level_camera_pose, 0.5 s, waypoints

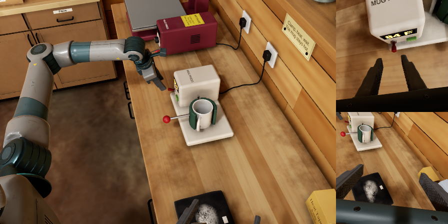R 102 656 258, 35 56 75, 93 -12 -35, 128. L -62 879 922, 31 91 27, 22 20 -95, 42. Camera 1889, -3 76 65, 100 4 0
R525664315535556575593488465128 L484720480531591527522520405042

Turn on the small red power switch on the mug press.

R525664314 L480707479530592526522520405042
